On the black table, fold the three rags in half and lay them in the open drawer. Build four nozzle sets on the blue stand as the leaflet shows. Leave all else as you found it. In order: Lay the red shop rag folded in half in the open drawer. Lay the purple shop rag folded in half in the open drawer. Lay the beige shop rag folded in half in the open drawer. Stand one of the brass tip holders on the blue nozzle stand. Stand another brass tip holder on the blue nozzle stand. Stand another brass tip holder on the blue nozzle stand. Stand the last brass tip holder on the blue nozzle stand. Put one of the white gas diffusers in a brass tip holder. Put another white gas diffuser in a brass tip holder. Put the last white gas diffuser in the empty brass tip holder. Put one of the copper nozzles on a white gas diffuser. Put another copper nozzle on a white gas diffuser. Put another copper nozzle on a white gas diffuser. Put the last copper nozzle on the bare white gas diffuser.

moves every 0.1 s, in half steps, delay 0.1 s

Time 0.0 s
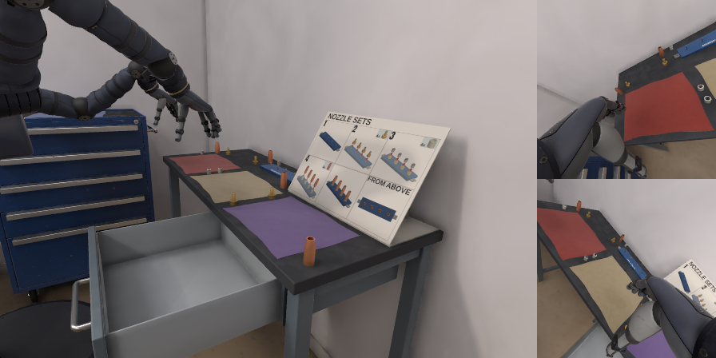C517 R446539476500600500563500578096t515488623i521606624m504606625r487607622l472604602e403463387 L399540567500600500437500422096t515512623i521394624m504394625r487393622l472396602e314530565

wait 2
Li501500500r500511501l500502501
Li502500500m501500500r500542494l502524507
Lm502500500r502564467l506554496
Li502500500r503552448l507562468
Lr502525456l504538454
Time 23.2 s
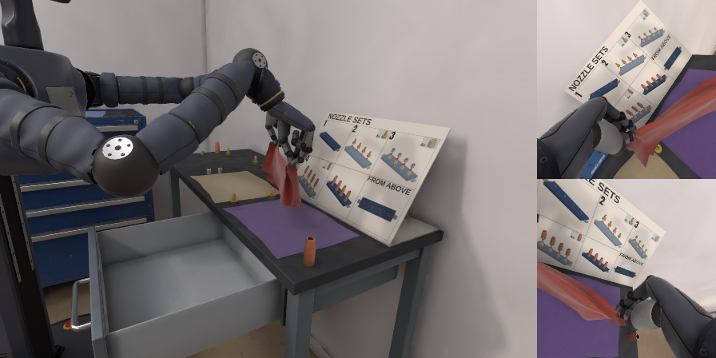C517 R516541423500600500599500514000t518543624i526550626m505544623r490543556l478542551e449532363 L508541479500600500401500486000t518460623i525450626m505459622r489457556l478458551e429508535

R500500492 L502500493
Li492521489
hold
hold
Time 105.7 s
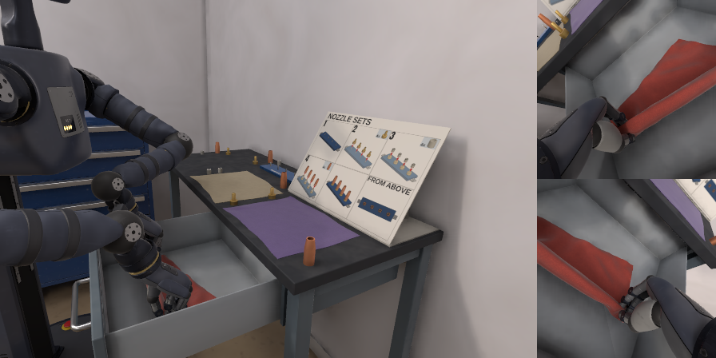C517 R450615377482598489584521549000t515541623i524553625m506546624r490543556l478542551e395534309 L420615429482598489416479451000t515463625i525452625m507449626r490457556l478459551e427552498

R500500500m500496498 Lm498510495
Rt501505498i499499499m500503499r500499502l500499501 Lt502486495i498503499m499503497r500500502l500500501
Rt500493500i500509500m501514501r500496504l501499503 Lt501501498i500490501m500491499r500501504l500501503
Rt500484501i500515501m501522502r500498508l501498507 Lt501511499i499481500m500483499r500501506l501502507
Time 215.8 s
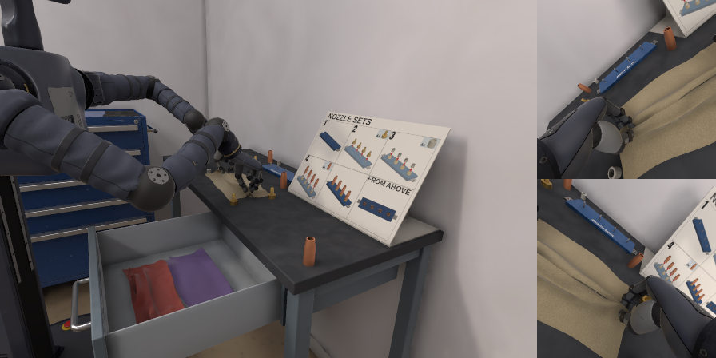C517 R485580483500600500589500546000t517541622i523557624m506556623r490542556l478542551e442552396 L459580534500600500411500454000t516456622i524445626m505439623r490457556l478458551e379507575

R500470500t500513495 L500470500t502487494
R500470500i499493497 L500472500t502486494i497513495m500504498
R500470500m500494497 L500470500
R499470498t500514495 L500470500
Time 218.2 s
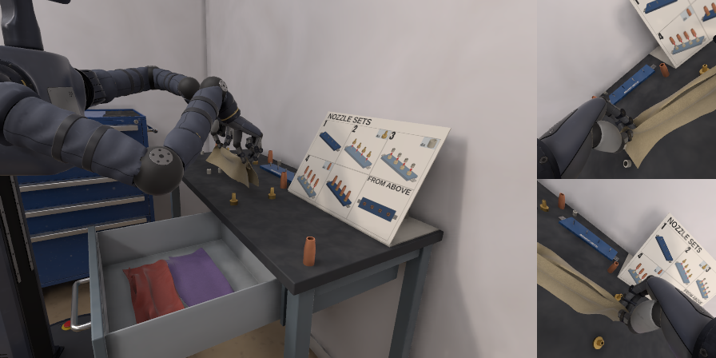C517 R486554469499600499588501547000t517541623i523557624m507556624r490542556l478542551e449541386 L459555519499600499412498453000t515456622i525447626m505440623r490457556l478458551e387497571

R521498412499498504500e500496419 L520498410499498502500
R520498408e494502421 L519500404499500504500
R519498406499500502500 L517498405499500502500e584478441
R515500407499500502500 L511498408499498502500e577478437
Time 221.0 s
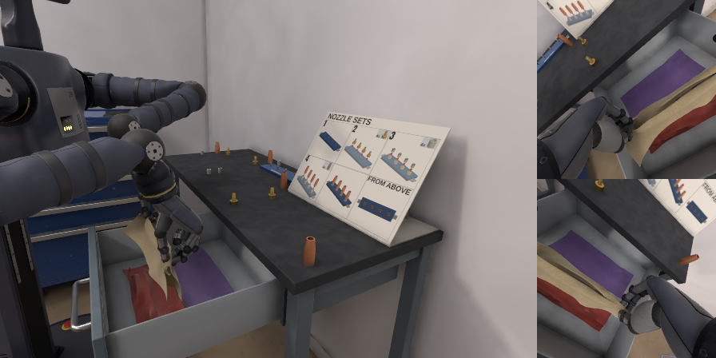C517 R452585380470594483581534547000t517541623i523557624m507555624r490542556l478542551e401534311 L423585430470594483419466453000t515455622i525447626m505440623r490457556l478458551e439514501

R469536483496500507500 L469534483496500507500e494562493
R471534485496500507500 L471534485496500507500e491566498
R477526490496500507500 L477528490495500505500e490556501
R484518494 L484518494497500503500e492538502
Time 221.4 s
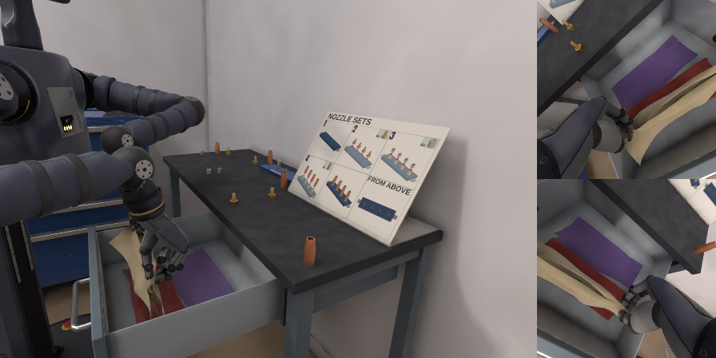C517 R446592377465592480579540546000t517541623i523557624m507555624r490542556l478542551e398532309 L417592426465592480421460454000t515455622i525447626m505440623r490457556l478458551e437526500

R493510498 L493508498e496518501
hold
hold
hold
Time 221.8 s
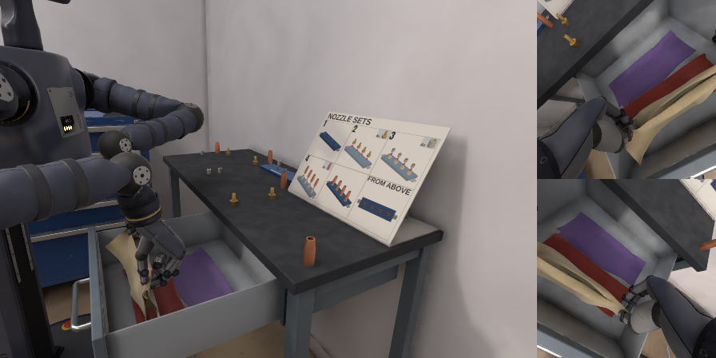C517 R445593377465591480579540546000t517541623i523557624m506555624r490542556l478542551e397532309 L416593426465591480421460454000t515455622i525447626m505440623r490457556l478458551e437529500

hold
hold
hold
hold
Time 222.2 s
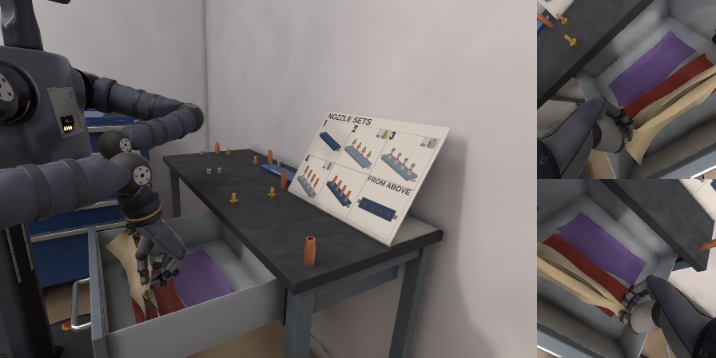C517 R445593377465591480579540546000t517541623i523557624m506555624r490542556l478542551e397533309 L416593426465591480421460454000t515455622i525447626m505440623r490457556l478458551e437529500

hold
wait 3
R500508500 L501508502
R501516502498500501500 L501518502501500502500
R503526503499500502500 L503526503
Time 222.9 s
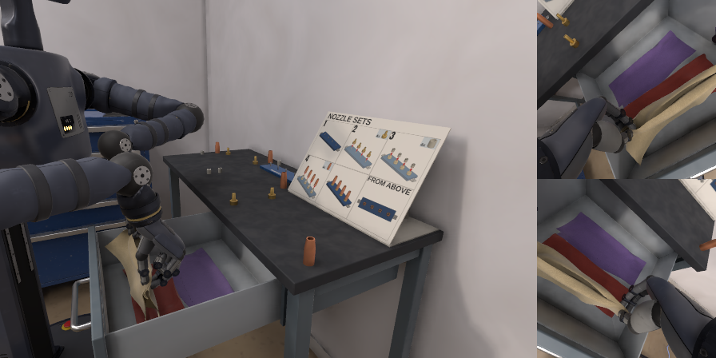C517 R445594377465591480579540546000t517541623i523557624m506555624r490542556l478542551e397534309 L416594426465591480421460454000t515455622i525447626m505440623r490457556l478458551e436529500

R507532502 L505532505499500502500
R507532504499500502500 L507532504
R508526506 L508526506
R511522510 L510522508498500501500
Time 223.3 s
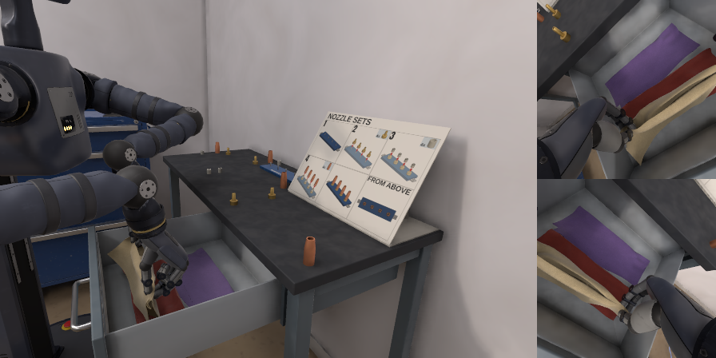C517 R446600378463591479578543546000t517541623i523557624m507555624r490542556l478542551e399539312 L417600427464591479421458454000t515455622i525447626m505440623r490457556l478458551e435533502

R515518511 L515520511499500502500
R520516511 L520516511
R522514513499500502500 L522514513
R520514513 L520514513
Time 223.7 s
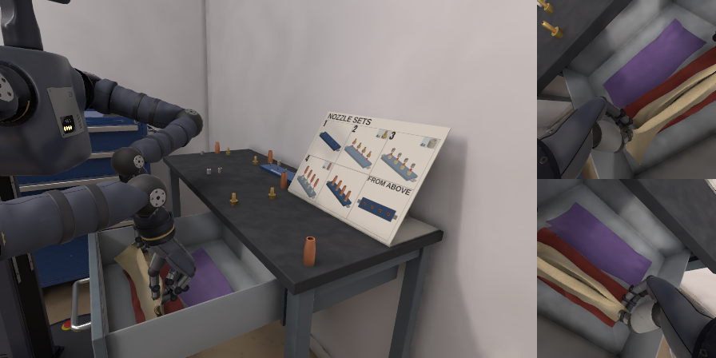C517 R449604380463590479578543545000t517541623i523557624m507555624r490542556l478542551e402544315 L421604429463590479422457455000t515455622i525447626m505440623r490457556l478458551e435534505

R518516512 L518516512498500501500
R517516510 L518516512
R517516510498500501500 L517518510499500502500
R515518511 L515518511
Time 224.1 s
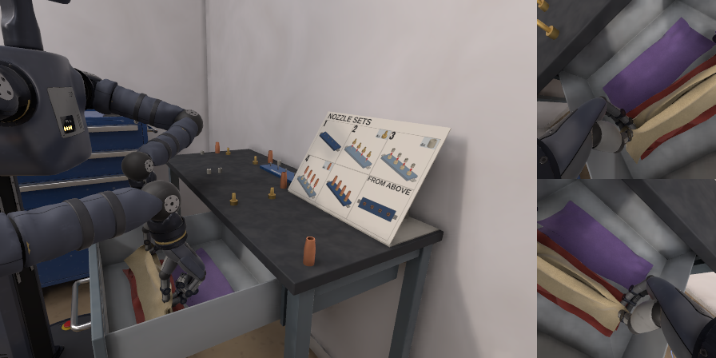C517 R454607382462590478578544545000t517541623i523557624m507555624r490542556l478542551e404548319 L425607431462590478422456455000t515455622i525447626m505440623r490457556l478458551e434535509

R513520509 L515518511
R512518507500500500500 L512518507e500498506
R510518506 L510520506
R508520506 L507520504498500501500
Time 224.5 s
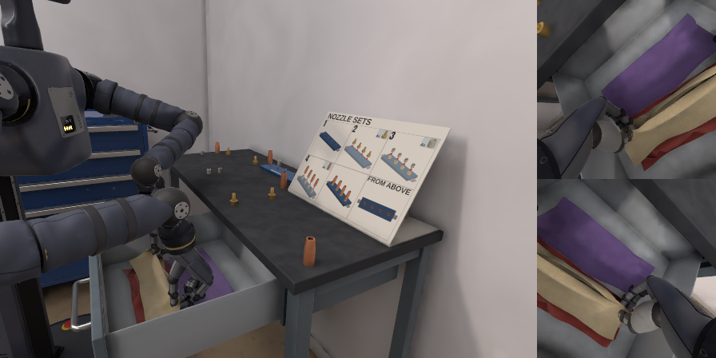C517 R456612384461589478577545545000t517541623i523557624m507555624r490542556l478542551e406551322 L428612433461589478423455455000t515455622i525447626m505440623r490457556l478458551e433535510

R507522504 L505520505
R505516503 L505516503
R502512501 L502512501
R500506500500500500500 L502506501
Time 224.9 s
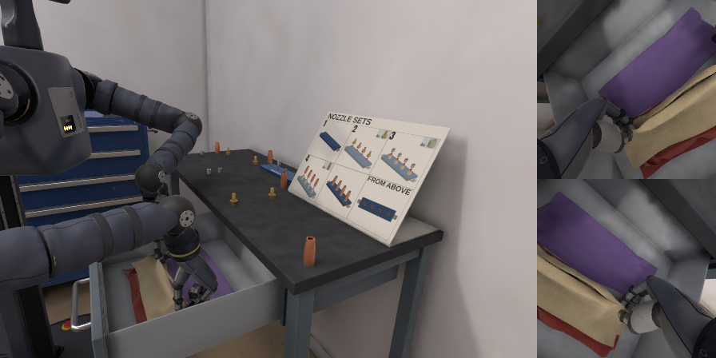C517 R458615385461589478577545545000t517541623i523557624m507555624r490542556l478542551e407553323 L429615434461589477423454456000t515455622i525447626m505440623r490457556l478458551e432537511

R500502500
hold
hold
Rt500511496i499494498m499495498r500500501l500500501 Lt502490496i496509497m500502500
R500498500t499500499i500502500m500503500r500500503 Lt501502500i498498499m501497501r500501502l501501503
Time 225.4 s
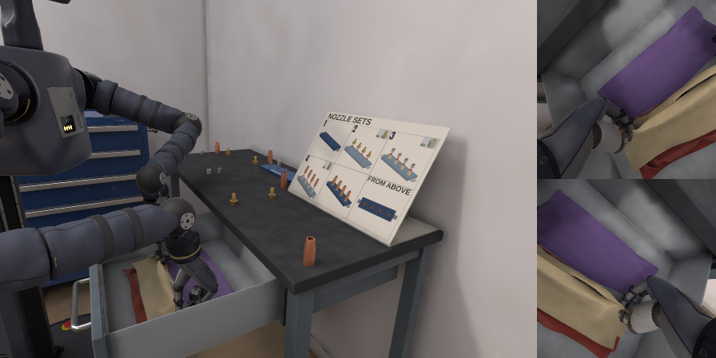C517 R458616385461589478577545545000t517541623i523557624m506555624r490542556l478542551e407553323 L429616434461589477423455456000t515455622i525447626m505440623r490457556l478458551e432537511

Rt498487501i500511501m500513501r500498508l500499504 Lt501517502i500486500m501491502r500502507l501502507
Rt498482502i501514501m500516501l501498505 Lt501522502i500483500m501489502r500502509l500502505
Rt499483502i501512501r500499503l500498504 Lt500521502i500484500m500491502
Rr500500502 Lt500510501i499492500m500496501r500500504l500500502
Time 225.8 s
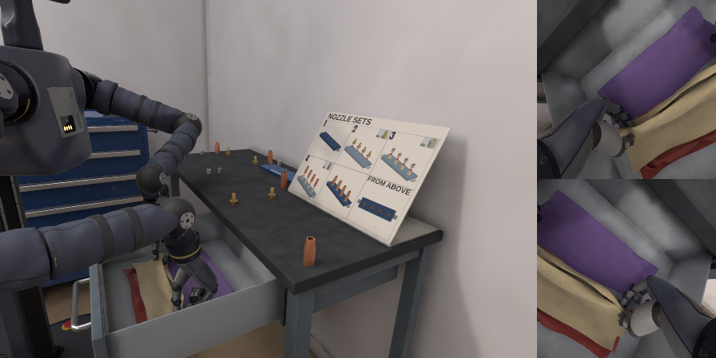C517 R458616385461589478577545545025t515528624i524568625m506568625r490541563l478540555e407553323 L429616434461589477423455456025t515472624i524433626m506431625r490460564l479460557e432537511

Ri500502500r500500502l500500502 Lt500503500m500499500
Rt500499500
Rr500500502 Ll500500501
Rl500500501
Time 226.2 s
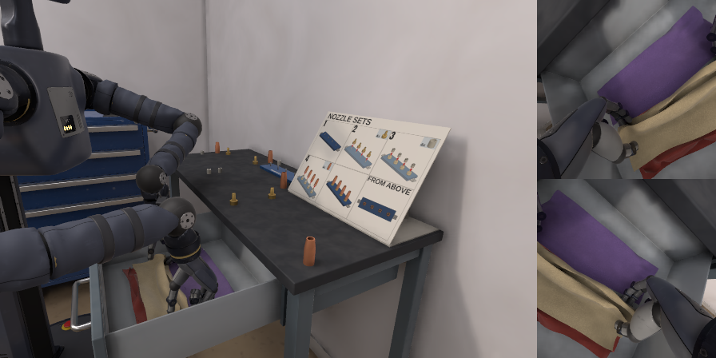C517 R458616385461589478577545545034t515522624i524572625m506572625r490541566l478540558e407553323 L429616434461589477423455456034t515478624i524428626m506429625r490460566l478460559e432537511

L500498500
R500498500
Rl501499501 L500498500l501501501
R500498500 L498498501i500501500
R500498500
R500496500 L500498500
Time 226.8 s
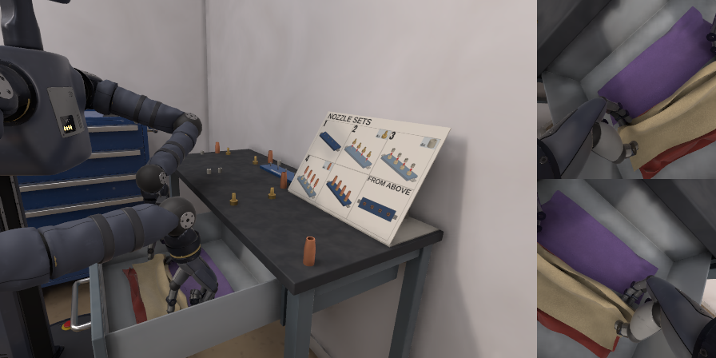C517 R458616385461589478577545545034t515522624i524572625m506572625r490540566l479539559e407553323 L429616434461589477423455456034t515478624i524429626m506429625r490460566l479461560e432537511

hold
L500496500
R500498500
hold
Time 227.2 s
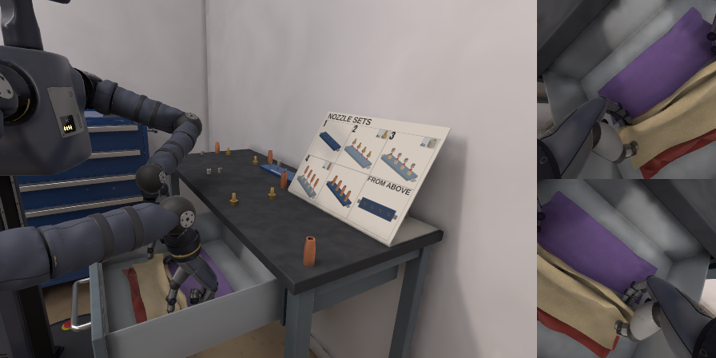C517 R458615385461589478577545545034t515522624i524572625m506572625r490540566l479539559e407553323 L429615434461589477423455456033t515478624i524429626m506429625r490460566l479461560e433537511

L500498500
hold
hold
hold
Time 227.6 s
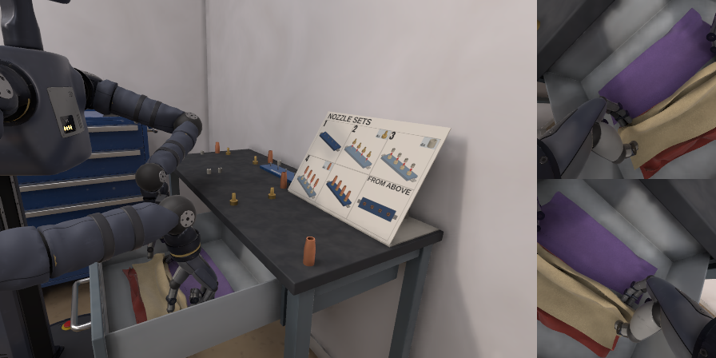C517 R458615384461589478577545545034t515522624i524572625m506572625r490540566l479539559e407553323 L429615434461589477423455456033t515478624i524429626m506429625r490460566l479461560e433537511

R501490502t500505500i500495500m500496500 L502492501502500499500t500496500i500505500m500505500
R503480503501500498500 L503482503503500497500
R505472503503500495500m500496500 L505472503505500495500t500496500
R505470503504500493500t500504499i500498499 L503470503504500493500t500495499i500504499m500502499r500500499l500500499
R501476502507500488500t500501500i500499500 L502476499507500488500t500499500i500500499m500501500r499500500l500499500
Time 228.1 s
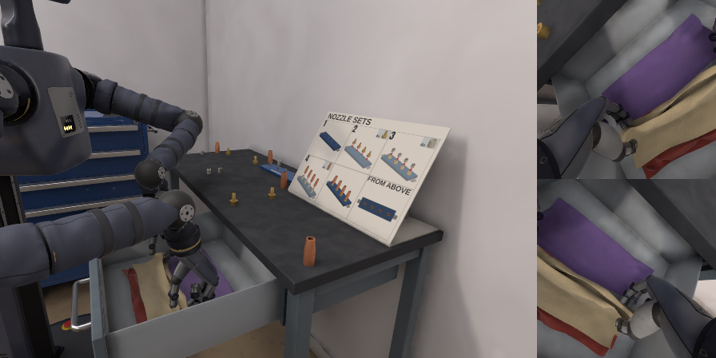C517 R459611385463591479578542545025t515527624i524567625m506568625r490540566l479539559e407551322 L430611434464591479422458454025t515474624i524434626m506434625r490460566l479461560e434534510

R498486501511500485500t500505498i499497499m500498499r500500499 L499486498511500485500i500499500m500499500
R493494498511500480500t501511497i499494499m500495498r500500497l500500498 L494492493511500480500m500499500
R488496495515500478500t500499500i500501500m500500501r499500500l500500501 L492496492513500478500
R484498496514500476500m500501501r500500501l500500501 L489498488514500476500l500501500
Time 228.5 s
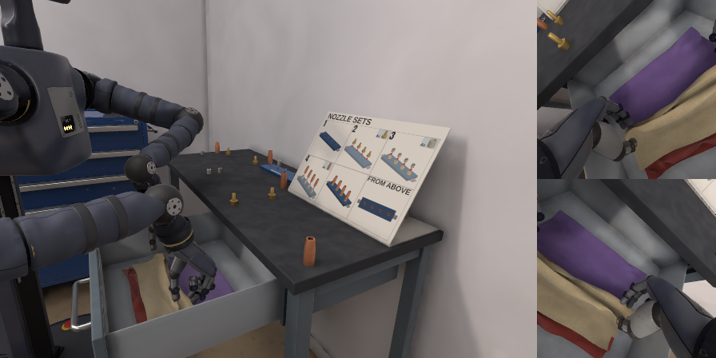C517 R459608385475596485583529548014t516534622i523562624m506564624r490540564l479539558e400547316 L430608434475596485417471452024t515473624i524433626m506433625r490460566l479460560e435533504

R480498495514500476500t499493502 L486500485514500476500r501500500e495526450
R478498493514500476500 L485500481514500476500e487544450
R476500494515500478500 L483500482515500478500e483546451
R478500495512500482500 L483500484511500480500e485536456
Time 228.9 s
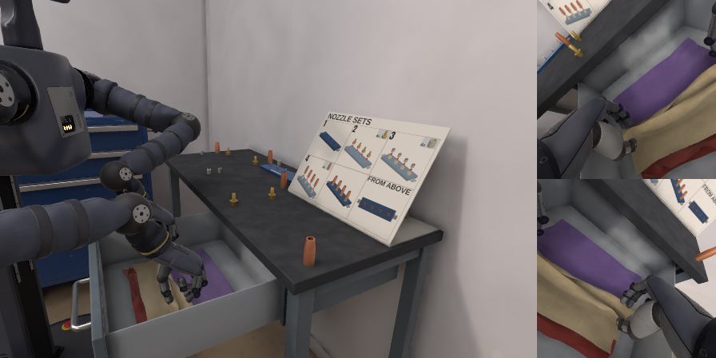C517 R455608384493600496586508550023t515528624i524566625m506566625r490540566l479539560e391539309 L428608431493600496414492450024t515473624i524433626m506433625r490460566l479461560e433540493

R483500496509500487500 L488500487509500485500e487526466
R489500499504500493500 L494500493
hold
L500500500
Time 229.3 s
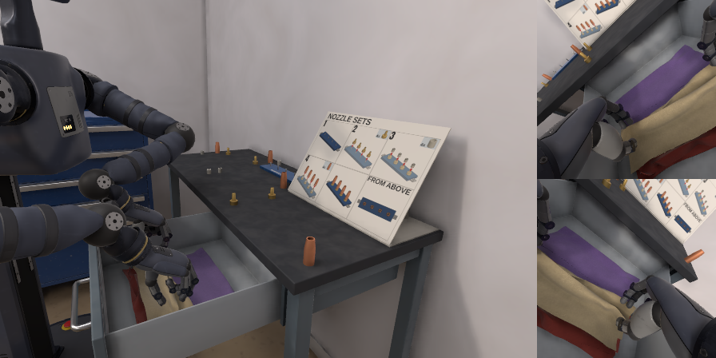C517 R452608384501600501586498550024t515527624i524566625m506566625r490540566l479539560e388535307 L426608429501600501413502450024t515473624i524433626m506433625r491460566l479461560e431543489

hold
Rt500496500i500503500m500504500 Lt500505500i500496500m500496500
R502502499 L502502501t500510500i500490500m500490500e497508505
R502504501 L507504504e494514510
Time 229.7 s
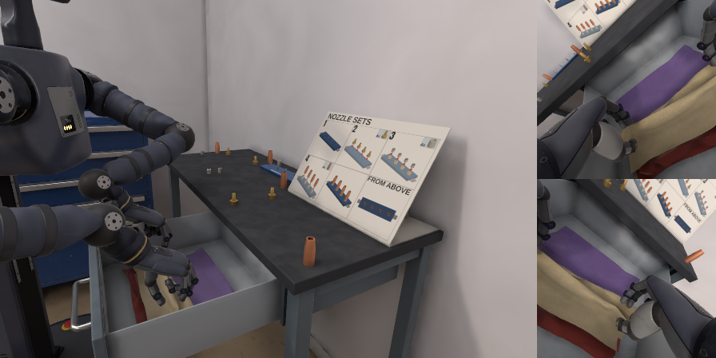C517 R452608384501600501586498550029t515525624i524569625m506569625r490540566l479539560e388535307 L426608429501600501413501450032t515477624i524430626m506429625r491460566l479461560e431544489

R502506501 L508506506e493516512
R502506501 L505508505e492516510
R502508501 L505510503e492518508
R501508502 L505510503e489520507
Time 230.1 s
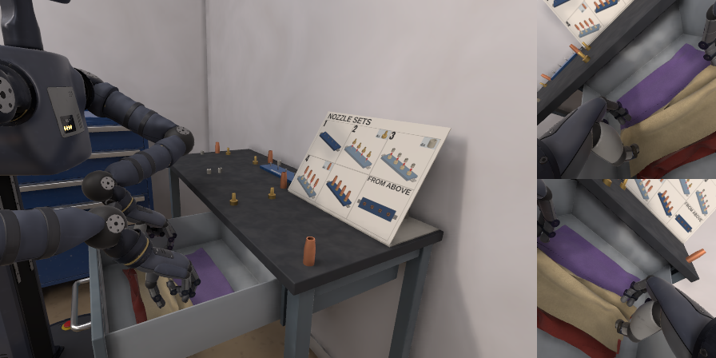C517 R453609384501600501586499550031t515524624i524569625m506570625r490540566l479539560e388537308 L428609430501600501413501450044t515483624i524424626m506423625r491460566l479461560e430547491

R500510500 L503512503e489520507
R500510500 L502514501e489520505
R500510500 L501516502e486522504
R500512500 L501518502e486522504
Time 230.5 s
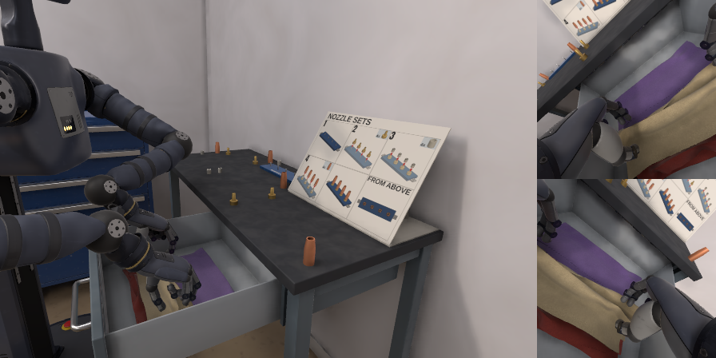C517 R453611384501600501586499550031t515524624i524569625m506570625r490540566l479539560e388539309 L428612430501600501413501450044t515483624i524423626m506423625r491460566l479461560e427551493

R500514500 L500522500e486522504
R501512502 L500522500e486522502
R501506502 L500514500
hold
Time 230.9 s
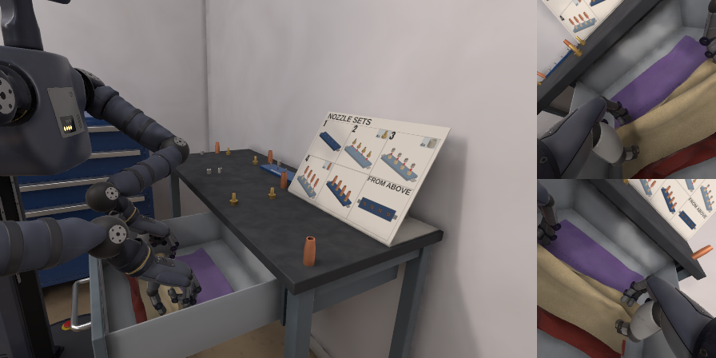C517 R453614385501600501586499550031t515524624i524569625m506570625r490540566l479539560e388540309 L428616430501600501413501450044t515483624i524423626m506423625r491460566l479461560e425555494

R500500500
hold
Lt500496500i500505499m500504500
R500502500 L496500499t500490500i500511499m500511500
R500506500 L493500496t500495500i500503500m500502500r500500499l500500499e489514497
R500508500 L492500494t500499500i500501500m500502500r499500500l500499500e485520498
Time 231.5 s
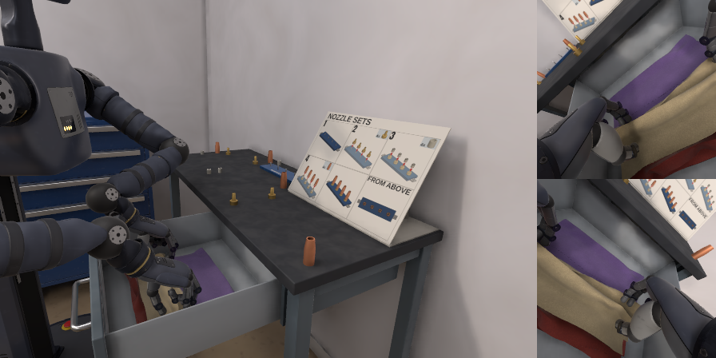C517 R453614385501600501586499550031t515524624i524569625m506570625r490540566l479539560e388541309 L428617430501600501413501450032t515477624i524431625m506430625r491460566l479461560e424556494

R498506501 L493500496t500497500i500503500m500504500e485520500
R498506501 L493500498t500497500i500504500m500505500e487518499
R500508500 L493500498t500496500i500504500m500504500e487516499
R500508500 L495500497t500496500i500501500e487516499
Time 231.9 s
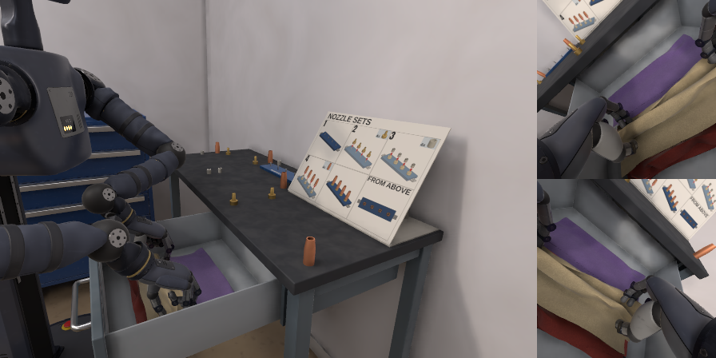C517 R453616385501600501586499550031t515524624i524569625m506570625r490540566l479539560e387542310 L426617429501600501413501450026t515474624i524433625m506433625r490460566l478460560e421560494

R500508500 Lt501489497i499505499m500505498r500500497l501500498e487516499
R500508500 L498504501t500498500i500501500m500501500r501500500l501501500
R500510500 L498506501t500493498i500504499m500504499r500500498l501500499e488514501
R498510501 L500508500t499505502i501498501m500498502r500500501l500500501e484516502
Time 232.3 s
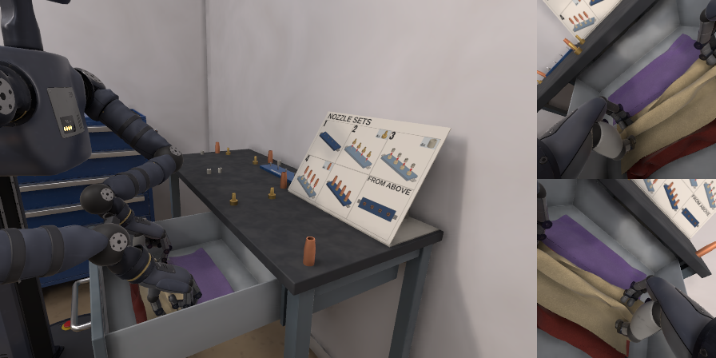C517 R453618384501600501586499550031t515524624i524569625m506570625r490540566l479539560e387543310 L426617429501600501413501450017t516468623i523436625m506436624r490460565l479461559e419563494

R498510501 L500510500m500498501r500500501e484516502
R500510500 L498514501e484516500
R500510500 L498516501i500499500e484516500
R500506500 L500512500t500501500
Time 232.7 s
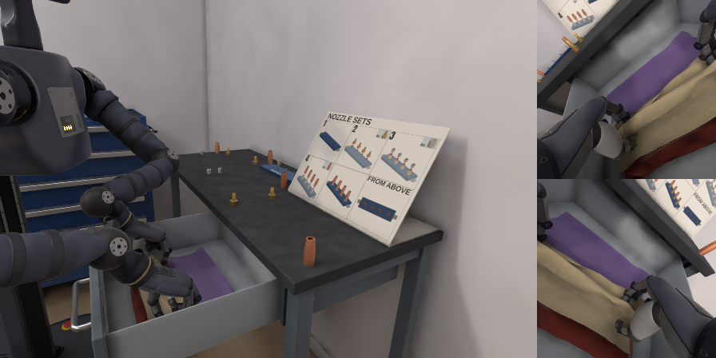C517 R453620384501600501586499550031t515524624i524569625m506570625r490540566l479539560e387544311 L426619429501600501413501450022t515471625i524434626m506434625r490460566l479461559e415567495

hold
hold
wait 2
R500502500 Lt501501500
R500504500 L500504500e490512501
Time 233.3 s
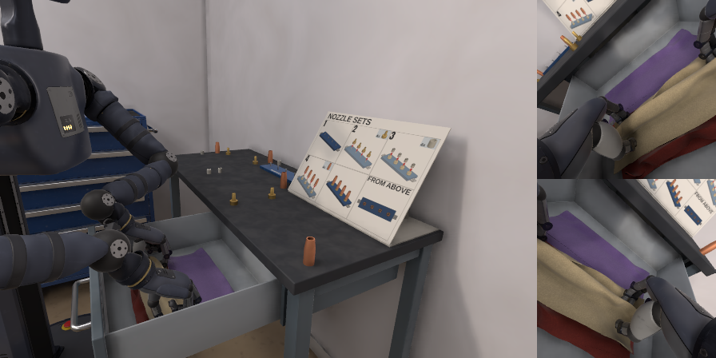C517 R453620384501600501586499550031t515524624i524569625m506570625r490540566l479539560e387544311 L426620429501600501413501450022t515472624i524434625m506434625r490460566l479461560e415567495

hold
hold
hold
Rt501499501i500502500m500501500 Lt501502500i500499500m500499500
R502504501t501489500i500510500m500510500 L502504501t501512500i500490500m500489500
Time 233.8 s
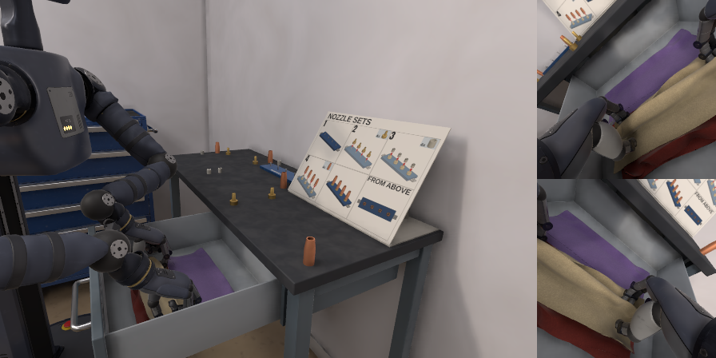C517 R453620385501600501586499550031t515524624i524570625m506570625r490540566l479539560e387545311 L426620429501600501413501450022t515472624i524434625m506434625r490460566l479461560e414568495

R505504503t501480500i500517500m500516500 L505504503t501523499i499479499m499478499e490508503
R505504503t501478499 L505504505t501528499i499475499m499474499
R505504503t500481499m500508500 L505504505t501525498i499478498m499478498
R507502502t500488499i500506500 L505504503t500518498i500493500m500486499
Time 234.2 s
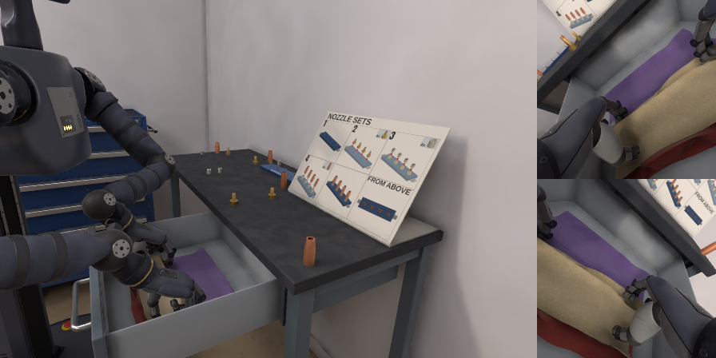C517 R454621385501600501586499550064t516505624i524584625m506585625r490540566l479539560e387546312 L427621429501600500414501450064t516492624i523412625m506413624r490460566l479461560e413569496

R507502502m500502500 L505502503i501504501m501500501
R507502502t500498500i500500501m500499500 L505502503t500503500i501508502m501508502
R505502503t500511501i500495500m500496500r500500499l500500499 L505500503t499498501m501510502
R505502503t500520500i500492499m500492499r500500497l501500497 L505500505t499495501
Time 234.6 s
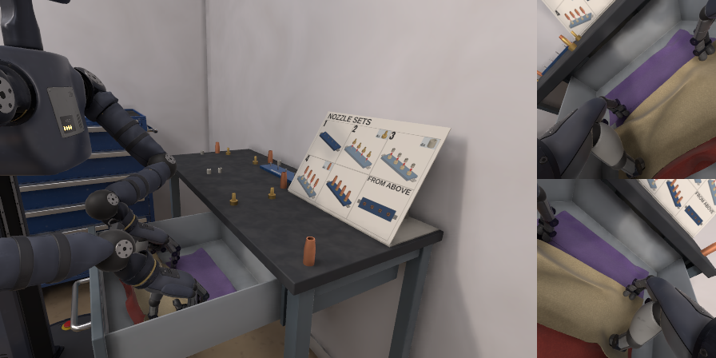C517 R455621386501600501586498550070t516500624i523584626m506586625r490540566l479539560e388546312 L428621430501600500413501450078t516504622i524413625m506410625r490460566l479461560e413569497

R505502505t500524500i500490499m500490499 L505502505t499492501i500501500
R505502505t500517499i500492499m500492499r500500497 L505502505t499491501
R505502505i500493500m500493500r500500497l501500497 L507502504t499491500
R505502503t500503499i500494500m500495500 L507502504t500495501m500502500
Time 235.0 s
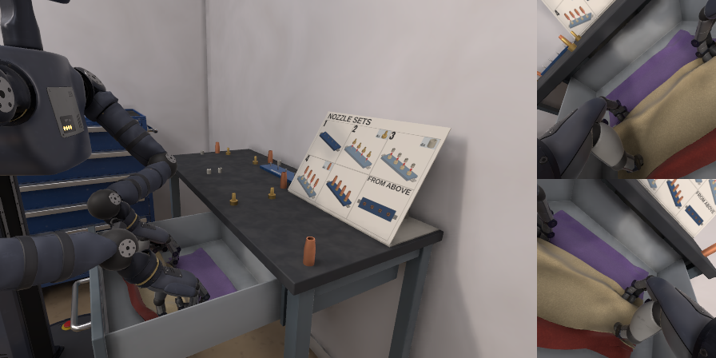C517 R456621386501600501586499550038t515522624i523574624m506576624r491540563l479539557e389547313 L429621430501600500413501450067t515497624i524415626m507415626r490460566l479461560e413569498

Rt500499500m500496500r500500497 L505502505t500488501i500505500m500507499r500500498l500500499
Rt500499500m500497500r499500497l500501498 L503502505t501482500i499509499m499511498r500500497l501500497
Rt500499501r499501498l499501499 Lt501486500i499507500m500507499
Rt500499501m500499501r499501500l499501500 Li500505500m500505500r500500497
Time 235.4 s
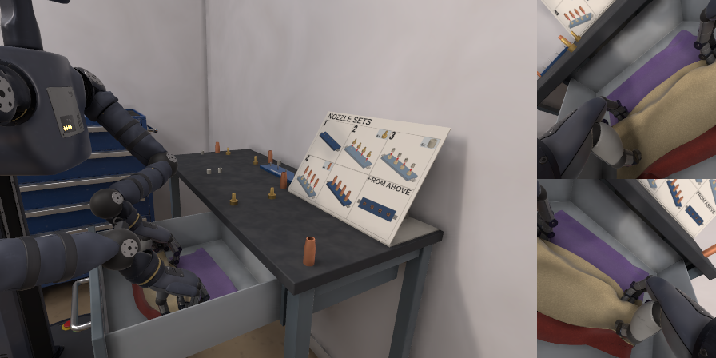C517 R457621387501600501586499550032t516522624i523569625m506570624r490540559l479540553e389548313 L430620431501600500413501450044t515482624i523422625m506424624r490460564l479461557e414568498

Rr500501502l500500502 Li500504500m500504501r500500497l500500498
Ri500498500r500500503l501500503 Lt500499500l500500498
Rm500499500r500500503 Li500503500m500503500r500499497l500500498
Lt500499500i500502500m500502500r500499499l500499499
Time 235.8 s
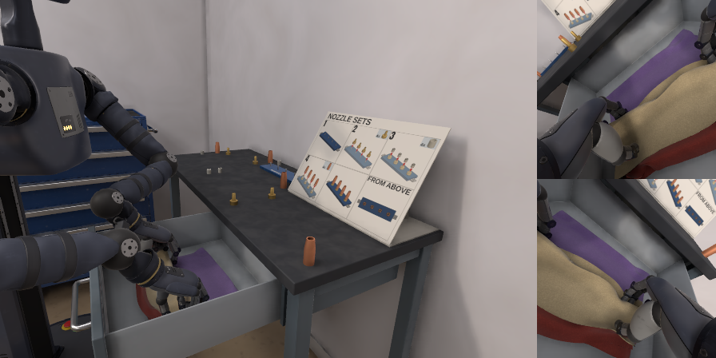C517 R457621387501600501586499550032t516522624i523568625m506570625r490541561l479540556e389548313 L430621431501600500413501450040t515481624i523426625m506427625r490460561l479461555e414568498

Rm500499500r500500502l500499501
R500500500m500499500l500499501 L500502500r500500502l500500501
R500498500 L500500500i500501500l500501502
R500496500l500500501 L500496500r500500503l500501502
R500494500i500499501r500500501 L501494502l500500502
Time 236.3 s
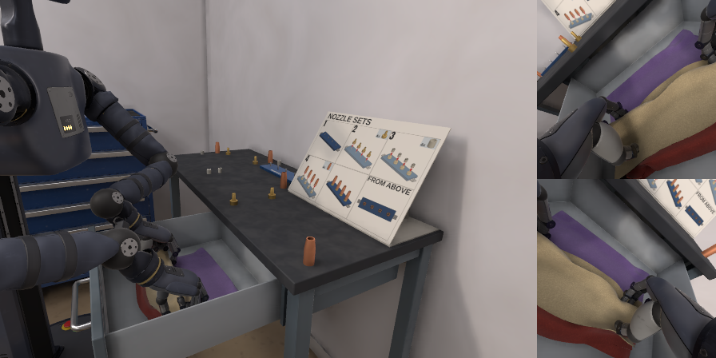C517 R457620387501600501586499550031t516522624i523567625m506569625r490541564l479539558e389547313 L430620431501600500413501450038t515481624i523428625m506429625r490459562l478461556e414568498

R500492500 L502494501m500501500
R500492500m500499500 L500494500t500503500i501495500m500494500r499500502l500500502
R500494500t500501500i500498500 L500494500t500511500i501487500m500486500
R500494500 L500494500m500486500r500500502
